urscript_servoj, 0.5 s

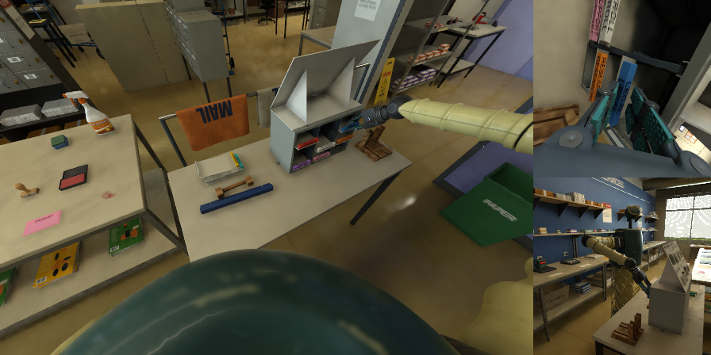R joints 104 51 60 86 -73 -31 -100, 950 -314 221, 54 39 -75, 60 44 67, 24. Torso joints 764. Base. Head 8 51. Camera 125 9 766, 62 8 -78, 14 -99 0
servoj([1.8083, 0.8973, 1.0549, 1.5035, -1.2776, -0.5335, -1.7407])
rq_move(201)
set_torso([0.764])
set_base([0.000, 0.000, 0.0000])
set_head([0.1357, 0.8966])

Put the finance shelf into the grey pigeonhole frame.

servoj([1.8473, 0.9645, 1.0607, 1.5725, -1.3057, -0.5686, -1.7228])
rq_move(169)
set_head([0.1376, 0.8966])
